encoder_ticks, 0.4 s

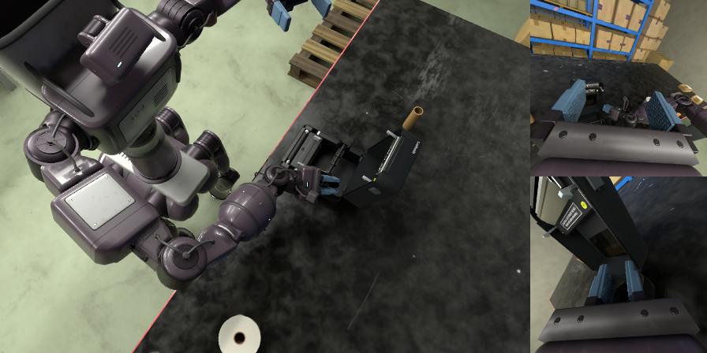R joints 90 28 -92 94 -10 -51 -43, 688 139 158, 81 54 -24, 37 -78 -51, 23. L joints 15 83 45 143 74 -51 -131, 462 291 543, 89 -46 -7, -45 -89 12, 94. Torso joints 200. Camera 721 -281 1140, -20 32 -93, 84 54 0
3078,2366,999,3113,1934,1464,1558,23,2219,2992,2559,3677,2886,1469,555,94,200

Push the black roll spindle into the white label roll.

3211,2267,968,3138,2400,1275,1363,23,2219,2991,2559,3676,2887,1469,554,94,200
